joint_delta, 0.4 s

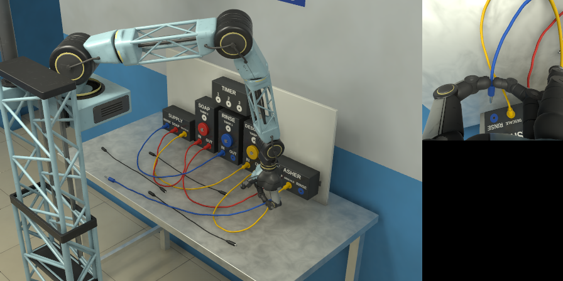R joints 51 74 13 95 -22 12 -100, 570 -380 83, 11 10 -99, 27 96 12, 2, tips 0 -15 158, 30 117 163, 0 10 161, -30 117 163. Torso joints 904. Camera -898 -1564 1382, 62 62 -48, 71 -71 0

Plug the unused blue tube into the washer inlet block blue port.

R519552575363442633381498t500504498i500499500m500494496r500500500
